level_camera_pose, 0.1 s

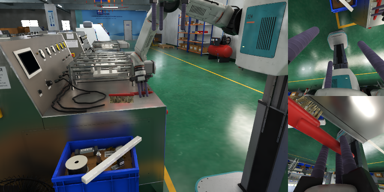R -4 403 1109, 14 94 -31, -4 32 95, 34. L 87 -2 782, 0 100 0, -20 0 98, 116. Camera 1252, 0 34 94, 100 1 0
R499601527514594469496532595034 L522499446500600500480500598116

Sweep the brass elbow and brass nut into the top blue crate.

R507601537512596474506525597024 L522500445500600500480500598116
